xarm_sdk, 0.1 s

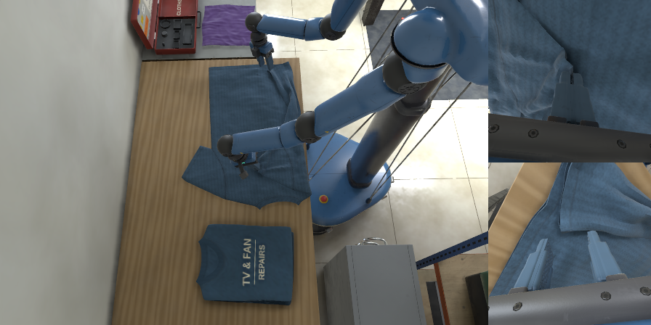R 390 -297 60, -23 23 -95, -70 64 32, 45. L 445 180 36, -45 0 -89, 89 0 -45, 2. Base. Camera 450 786 1499, 3 -39 -92, -100 1 -3
right.set_servo_cartesian([390.0, -297.3, 59.7, 161.4, 0.7, -133.0])
right.set_gripper_position(409)
left.set_servo_cartesian([444.8, 179.9, 35.7, -153.0, 0.2, 90.1])
left.set_gripper_position(16)
base.move(0.0, 0.0, 0.0)

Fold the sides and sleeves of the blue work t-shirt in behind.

right.set_servo_cartesian([392.8, -297.5, 57.5, 160.4, 0.1, -134.9])
left.set_servo_cartesian([444.6, 179.9, 35.9, -152.9, 0.2, 90.1])
left.set_gripper_position(0)
base.move(0.1, 0.0, 0.0)
